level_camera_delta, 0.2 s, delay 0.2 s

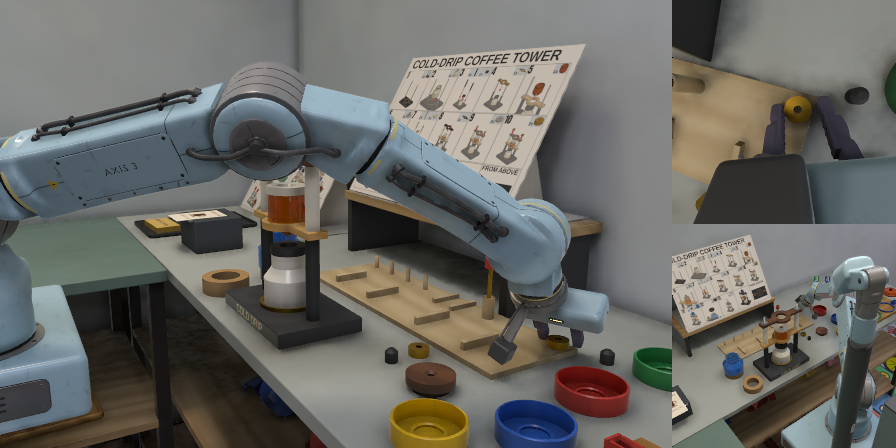R 288 318 769, 35 79 51, 82 1 -58, 34. Camera 1146, 0 21 98, 100 0 0

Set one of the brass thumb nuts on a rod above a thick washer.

R501500501499500500486
